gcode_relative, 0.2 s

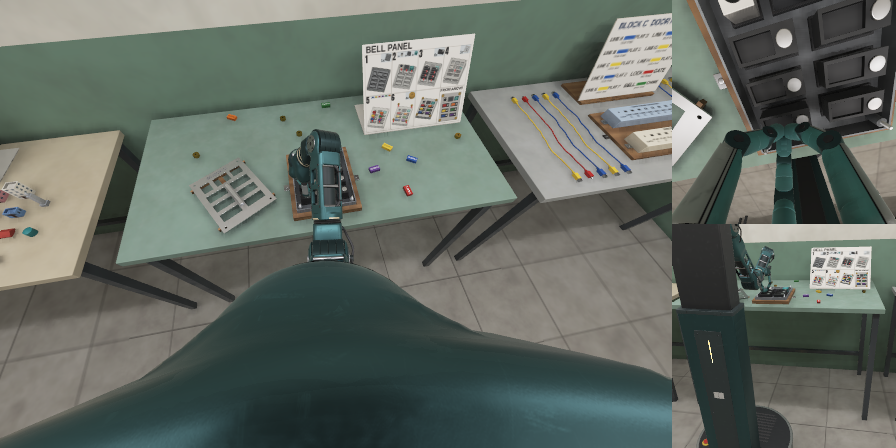R 569 25 923, 0 0 -100, -66 -75 0, 0, tips 0 -8 153, 7 4 152, -7 4 152. Base. Head -7 62. Camera 94 -7 1571, 47 -5 -88, -12 -99 0

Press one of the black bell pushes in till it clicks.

G91 G1 X0.8 Y0.4 Z-3.3 A0.0 B0.0 C0.0 S0.0
